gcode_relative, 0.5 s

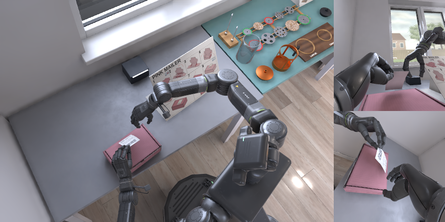R 508 9 149, -8 4 -100, 47 88 0, 34, tips 15 23 124, 21 71 126, 4 71 126, -13 72 122, -28 74 109. L 469 154 169, 54 -79 -30, -56 -7 -83, 0, tips 15 -42 124, 21 -53 125, 4 -52 125, -12 -48 121, -27 -51 109. Base. Camera 95 399 1428, 26 -36 -89, -75 -66 5

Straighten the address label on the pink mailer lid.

T1 G91 G1 X0.0 Y0.0 Z0.0 A0.0 B0.0 C0.0 S33.9
T2 G91 G1 X-3.2 Y0.5 Z-15.3 A-2.4 B0.9 C1.3 S0.1
